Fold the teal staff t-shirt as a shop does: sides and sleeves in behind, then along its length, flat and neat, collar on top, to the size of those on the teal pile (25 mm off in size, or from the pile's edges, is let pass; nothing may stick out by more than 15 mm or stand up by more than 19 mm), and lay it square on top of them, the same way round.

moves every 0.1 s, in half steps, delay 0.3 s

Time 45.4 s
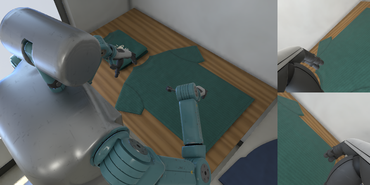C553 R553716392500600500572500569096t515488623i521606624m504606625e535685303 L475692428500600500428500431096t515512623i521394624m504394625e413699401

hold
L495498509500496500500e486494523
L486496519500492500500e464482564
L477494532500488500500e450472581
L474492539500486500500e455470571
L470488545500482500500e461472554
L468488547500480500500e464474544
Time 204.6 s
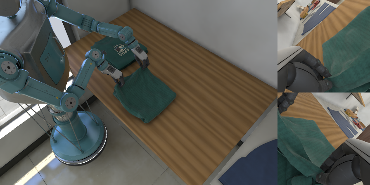C553 R459746449508600496589491454001t514544623i517559625m504560624e402714397 L493747482507600495421509560000t516456623i523443626m505447624e410704535

R523450472495504492500 L526446473495504494500
R524452474495506490500 L526448473495504494500
R520458476495504492500 L522456478495504494500
R516466480495504494500 L516464482
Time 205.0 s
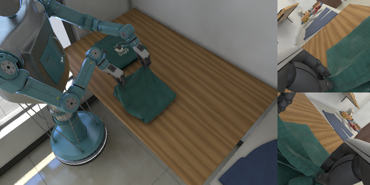C553 R463738444513599493587485453001t514544623i517559625m504560624e405712395 L498738477510599492423513562000t516456623i523443626m505447624e414701533

R509480489498502496500e513490491 L509478489498502498500
hold
hold
hold
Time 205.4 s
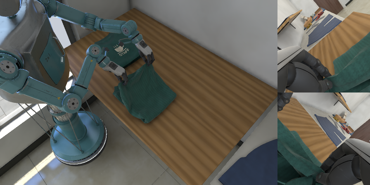C553 R467730439518598490585480451001t514544623i517559625m504560624e408709393 L502730473513599489424517563000t516456623i523443626m505447624e418698530

hold
hold
B501499500
R500500500 B505495500
B511489500
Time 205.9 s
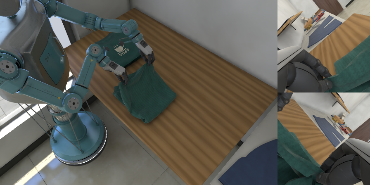C553 R467729439518598490585479451001t514544623i517559625m504560624e408709393 L502729472513598488425517563000t516456623i523443626m505447624e417698530

B518483500
B524477500
B529472501
B534467501
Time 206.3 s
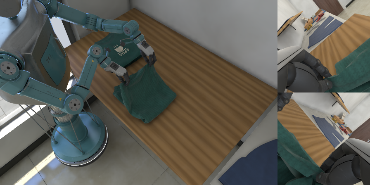C553 R471729435518598489585479451001t514544623i517559625m504560624e413709389 L506729468513598488425518563000t516456623i523443626m505447624e422698526

B539462500
B543459500
B546456501
B548454501
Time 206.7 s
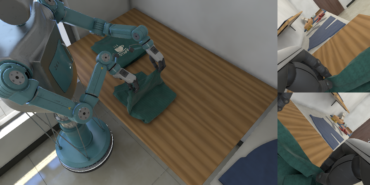C553 R486729421518598489585479451001t514544623i517559625m504560624e427709374 L520729454513598488425518563000t516456623i523443626m505447624e436698512

B549453500
B550452500
B550452501
B549453501
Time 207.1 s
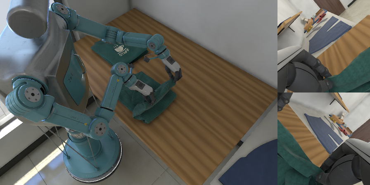C553 R506729401518598490585479451001t514544623i517559625m504560624e448709354 L541729434513598488425517563000t516456623i523443626m505447624e457698492

B546455501
B543458500
B540462500
B536466500
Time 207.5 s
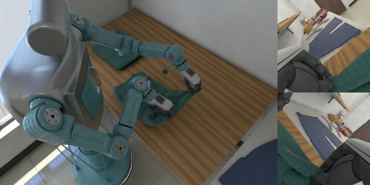C553 R528729380518598490585479451001t514544623i517559625m504560624e469709334 L562729414513598489424517563000t516456623i523443626m505447624e478698471

B531470501
B526475501
B520481500
B513487500
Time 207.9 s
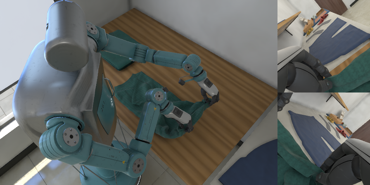C553 R545729364518598490585479451001t514544623i517559625m504560624e485709318 L580730397513599489424517563000t516456623i523443626m505447624e493698456

B507493500
hold
hold
hold
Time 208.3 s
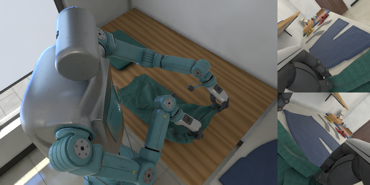C553 R550729359518598490585479451001t514544623i517559625m504560624e492709312 L585729392513599489424517563000t516456623i523443626m505447624e500698450

hold
hold
hold
R500500500
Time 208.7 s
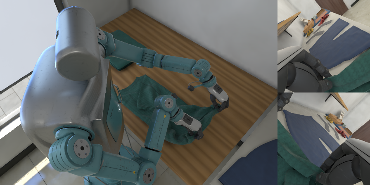C553 R550729359518598490585479451001t514544623i517559625m504560624e492709312 L584729393513598489424517563000t516456623i523443626m505447624e500698450

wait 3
R498500502 L498500502
R496500504 L496500504 B501499500
R493500507 L493500507 B503497500
R489500511 L489500509 B506494500
R485500513 L487500513 B507493500
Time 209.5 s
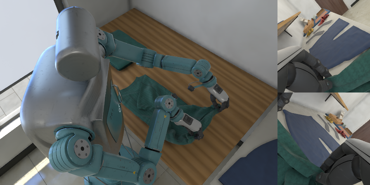C553 R550729359518598490585479451001t514544623i517559625m504560624e492709312 L584729393513598489424517563000t516456623i523443626m505447624e500698450

R484500518 L484500518 B508492500
R482500520 L480500522 B509491500
R480500522e480512526 L478500520 B511489500
R478500520e471516531 L480502520 B511489500
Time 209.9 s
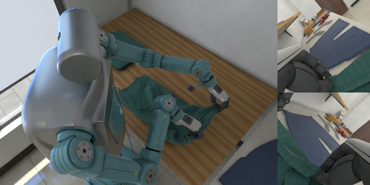C553 R550729359518598490585479451001t514544623i517559625m504560624e494710312 L584729393513598489424517563000t516456623i523443626m505447624e500699450

R478500520e469516531 L480500520 B511489500
R478498522e473512529 L478500524 B510490500
R480500522e476510526 L478500522 B509491500
R484500518e480508522 L482500518 B508492500
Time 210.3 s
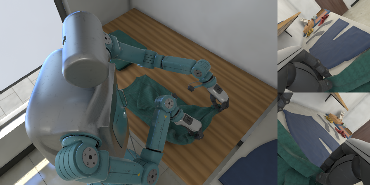C553 R550729359518598490585479451001t514544623i517559625m504560624e494712312 L585729392513598489424517563000t516456623i523443626m505447624e501701451

R485500515e484506520 L485500513 B507493500
R487500511e487504515 L489500511 B506494500
R491500509e491502511 L491500509 B504496500
B502498500
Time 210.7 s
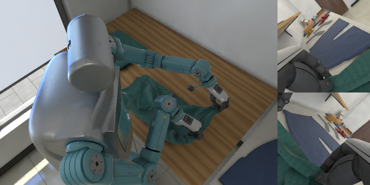C553 R550729359518598490585479451001t514544623i517559625m504560624e493714314 L584729393513598489424517563000t516456623i523443626m505447624e501701451

R498500502
hold
hold
hold
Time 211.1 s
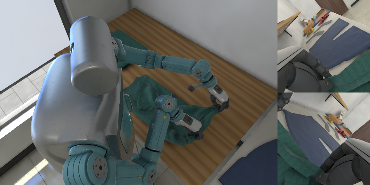C553 R550729359518598490585479451001t514544623i517559625m504560624e493714314 L584729392513598489424517563000t516456623i523443626m505447624e501701451

L500500500
hold
R504508496e505500491 L504508496
R511518487502500502500e514498479 L511518487502500502500
R516530480503500506500e519496468 L516530480
R520538476503500508500e519496464 L520536476502500504500
R522544474505500508500e518496460 L520544476504500504500
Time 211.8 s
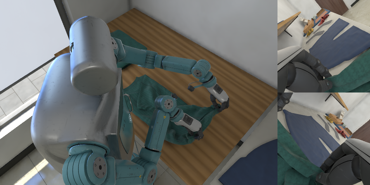C553 R550730359518598490585479451001t514544623i517559625m504560624e494714312 L585731392513599489424517563000t516456623i523443626m505447624e502702450

R522548474505500508500e508500463 L522548474504500504500
R522552474505502508500e501502472 L522554474504500504500
R520556476505502508500e501502474 L518558476505502506500
R518558478505502508500e500502478 L518558480507502505500
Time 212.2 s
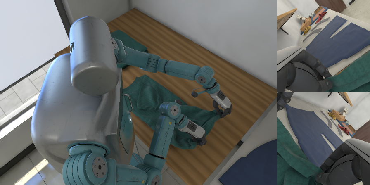C553 R554739354513599492586485451001t514544623i517559625m504560624e497714304 L589739387510599491424514563000t516456623i523443626m505447624e505703443

R516558480507504509500 L516556480507500507500
R512556483507506509500 L512554483507498507500
R511550487505504508500 L511550487507500507500
R509544491505504508500 L509546491507500505500
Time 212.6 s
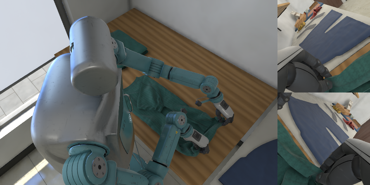C553 R558750349507600495586491449001t514544623i517559625m504560624e497714300 L593751383506600495424508565000t516456623i523443626m505447624e510702434

R507538493505504506500 L507538491504500504500
R504526496502502504500 L503526494502500504500
L502510498
hold
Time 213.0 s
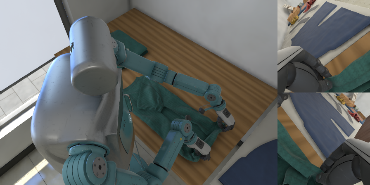C553 R560761347501600499584499446001t514544623i517559625m504560624e496715301 L595761380501600499424501564000t516456623i523443626m505447624e513701426

hold
hold
hold
L500502502
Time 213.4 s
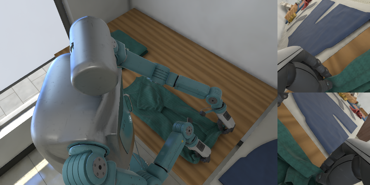C553 R560763346500600500584500446001t514544623i517559625m504560624e496715301 L595763380500600500424500565000t516456623i523443626m505447624e514700424

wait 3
R504502498t505526486i503480492 L502500498500500498500t503475487m500508496
R505502493500500498500t504514493i503488495m500499498 L504502496t502487494i498512495m500500499
R507502493t502491500i503505500m500508501 L505502493498500498500t500509501i498494499m499487501
R507502493498500496500t500477501i502515500m500513501 L507500491498500498500t499523502i499483500m500481501
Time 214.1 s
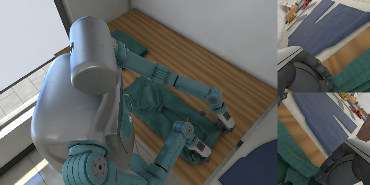C553 R560763346500600500584500446001t514544623i517559625m504560624e496715301 L595763380500600500424500565000t516456623i523443626m505447624e514700424

R507502493t500475502i501517501m500513502 L507500491498500498500t500526502i499481500m500479501
R505502493m500508501 L507502493498500498500i500486500m500488500
R505502493500500498500t500492500i500504500m500503500 L506504495498500496500t500508500i500495500m500495500
R507502493498500496500 L505502493
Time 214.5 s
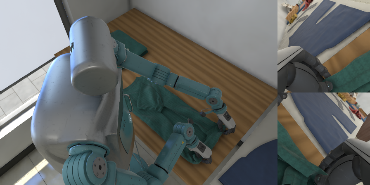C553 R562763345502600499584498446022t515531624i521567625m504569625e496715300 L596763378501600499424502565020t515468624i521434625m504434625e514700423

R505502493 L505502493i500501500
R505502493498500498500 L507502493498500498500
hold
hold
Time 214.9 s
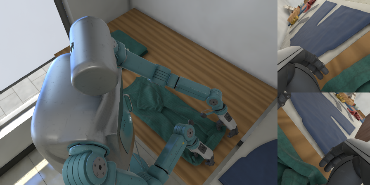C553 R563764343504600498584496446041t515519624i521574625m504574625e496715299 L597764377503600497424504564041t515481624i521425626m504425625e515699421

L500498500
hold
L500500500
R500492500500498498500 L500492500500498498500
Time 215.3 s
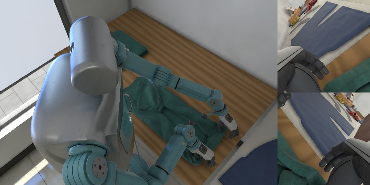C553 R564764343504600497584495446041t515519624i521574625m504574625e496715299 L598764376504600496424505564041t515481624i521426625m504425625e515699420

R498478502500494496500 L498478502498492496500
R498468504498492496500 L494466505495488494500
R497464506498490496500e509494487 L494462505495488494500
R495470513498490496500 L491470507495488494500
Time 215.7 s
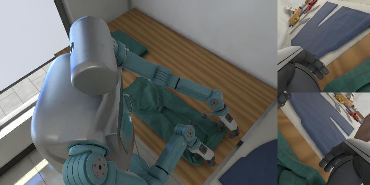C553 R564762343506600497585494447041t515519624i521574625m504574625e496715298 L598762376505600496422507563041t515481624i521426625m504425625e514700422

R488486521498488496500 L481488516495486492500
R483498530497486494500 L472500521495486492500
R481502534497486494500 L470502525495486492500
R481504534497486494500 L472502525495486490500
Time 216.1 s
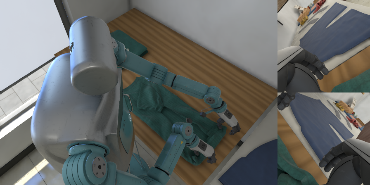C553 R563757345508600496588491453041t515519624i521574625m504574625e497714297 L597756378510599494418511556041t515481624i521426625m504425625e509704429

R481504534497484494500 L472504523495486490500
R481504534497484494500 L470502523495486492500
R481502534497486494500 L470502525495486492500
R486506525500490496500 L478508518497488494500
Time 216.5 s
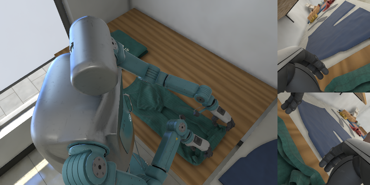C553 R559757352514599495592486464041t515519624i521574625m504574625e495715298 L591757383518598491413520546041t515481624i521426625m504425625e499711435

R493516511500494498500 L491516507
R500522500 L500522498
R504524496 L502526498500500500500
R504524498 L502526498
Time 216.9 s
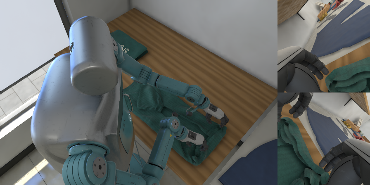C553 R556759357517598495594482471041t515519624i521574625m504574625e494716300 L586758387522597491411524538041t515481624i521426625m504425625e491715437

R502524498 L502524498
R505518493e506498495 L507518493
R513510487 L513510487
R518502482 L518502482
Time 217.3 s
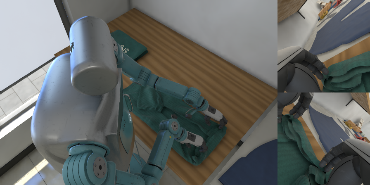C553 R557763357517598495594482471041t515519624i521574625m504574625e493716300 L586763386522597491411524538041t515481624i521426625m504425625e491715435

R520500480 L520500480
R520500480 L520500482
R520500480t500501500 L518502480
R520500480 L518500480
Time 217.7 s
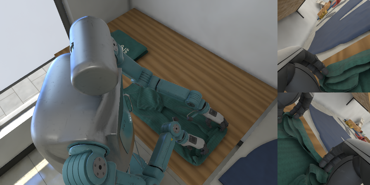C553 R560765354517598495594482471041t515519624i521574625m504574625e495716298 L590764383522597491411524538041t515481624i521426625m504425625e495714431

R518500480 L518500480
R518502482 L520500480
R518502482 L520502480
R520502480 L518500480
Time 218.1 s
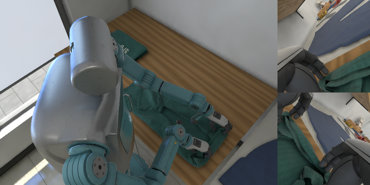C553 R564765350517598495594482471040t515519624i521574625m504574625e496715295 L593765379522597491411524538041t515481624i521426625m504425625e499713427

R520500478 L518500480
R520500480 L518500482
R518500482 L518502482
R518502482 L518502482
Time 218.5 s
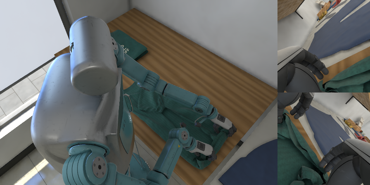C553 R567765346517598495594483471041t515519624i521574625m504574625e497714293 L597765375522597491411524538041t515481624i521426625m504425625e503710422

R518502482 L518500482
R518502480 L518500482
R516502482 L518502482
R516502482 L518502482
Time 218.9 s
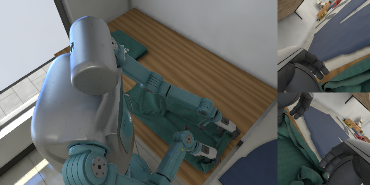C553 R571765342517598495594483471041t515519624i521574625m504574625e498713291 L601765372522597491411524538041t515481624i521426625m504425625e507707417

R518500482t499501501 L518500482
R518500482 L516502482
R518502480 L516502482
R516502480 L516504478498502500500
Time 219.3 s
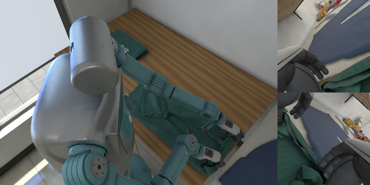C553 R575766338517598495594483471041t515519624i521574625m504574625e499712290 L605765368522597491411524538041t515481624i521426625m504425625e511703411

R516502482e511490491 L518502478
R513494489t499502499 L519486492500498498500e526460479
R506478495t500500499 L508472501t500499500e506504540
R496466504 L493470507e495528571
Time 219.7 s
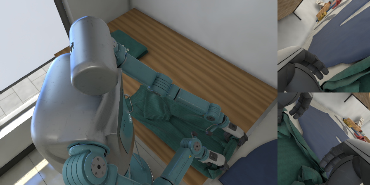C553 R578766335517598495594482471040t515519625i521574625m504574625e501711288 L608766364522597490411524539041t515481624i521426625m504425625e517694402

R493458507 L488464505500500502500e492522563
R493456507 L488458505e493516553
R483464512 L479464512500504502500e489518555
R472476519 L468476519502506504500
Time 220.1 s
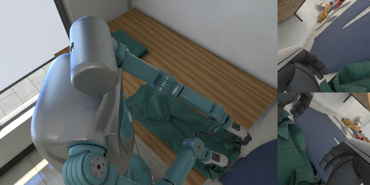C553 R579761334517598495594482471040t515520624i521574625m504574625e502710286 L609760364523597490411525538040t515481624i521426625m504425625e518696412

R462484522 L460484524503506506500
R462484522 L460484522503506506500
R462484520 L460486522503508506500
R462482522 L460486522503508506500
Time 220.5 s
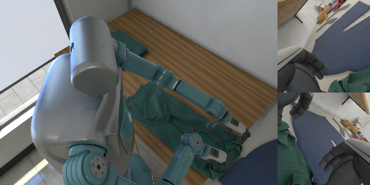C553 R575754337517598495594482471040t515519624i521574625m504574625e501711286 L604754367521597491411522540040t515481624i521426625m504425625e514699423

R462484522 L458486522503508506500
R462484522 L460484522503508506500
R464484520 L460484522503506506500
R466484519 L464486520503506506500
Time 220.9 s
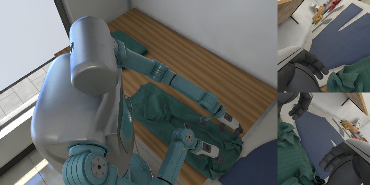C553 R567751341517598495594482471040t515519624i521574625m504574625e499713287 L596751371517598492413518545040t515481624i521426625m504425625e511701434

R477490512 L477490512
L490498505
hold
hold
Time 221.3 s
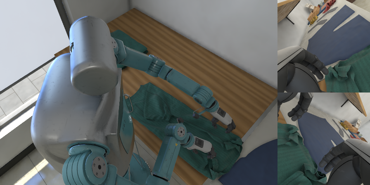C553 R560748345517598495594482471040t515519624i521574625m504574625e497714289 L588748376513599493414515549040t515481624i521426625m504425625e508701441

hold
L491500513500496502500t500506500i500494500m500494500
L481502528500492502500t500512500i500489500m500489500
L474504539500488502500t500516500i500484500m500484500
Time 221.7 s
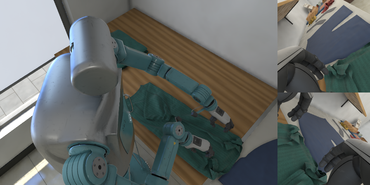C553 R559747345517598495594482471040t515519624i521574625m504574625e497714289 L587748376512599493414514550040t515481624i521426625m504425625e508701441

L470502543500486502500t500518500i500482500m500483500
L466504545500484504500t500518500i500485501m500483500
L462506548502484504500
L459506550502482504500i500495500
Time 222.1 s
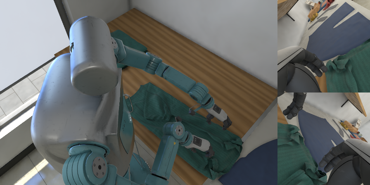C553 R559747345517598495594482471040t515519624i521574625m504574625e497714289 L583748382512599494411513544065t515493625i521413626m504413625e503703447

L455504553500482504500
L451504555500480504500i500498499m500499500
L449506557502480504500
L445508558503478506500
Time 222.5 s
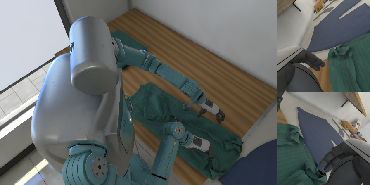C553 R559747345517598495594482471040t515519624i521574625m504574625e497714289 L574749393510599496406510531094t515508624i521399626m504399625e494704455

L444508560503478506500
L442508560500476504500
L440508562500474504500
L434510563500474504500
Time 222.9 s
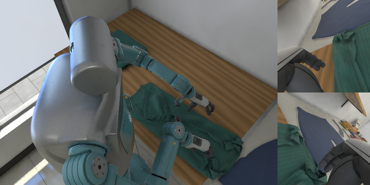C553 R559747345517598495594482471040t515519624i521574625m504574625e497714289 L564750404507600498402507519093t515508624i521402627m504398625e484704463

L430508561500472504500
L425508559500470504500
L425508557500470504500
L423510556500472504500
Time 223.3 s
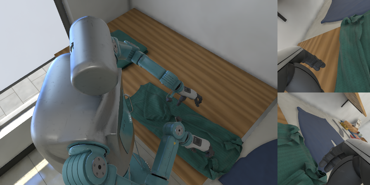C553 R559747345517598495594482471040t515519624i521574625m504574625e497714289 L551752417505600499400505500093t515508624i521402627m504398625e471701471

L421510552500472504500
L420510548500472504500
L422510544500472502500
L426510541500472502500e462460522
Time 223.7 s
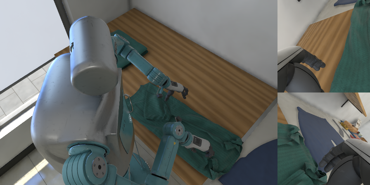C553 R559747345517598495594482471040t515519624i521574625m504574625e497714289 L535754428503600500402503479093t515508624i521402627m504398625e458694478

L427510537500472504500e470462519
L429510531500474502500
L430510527502476500500
L431512519502478500500
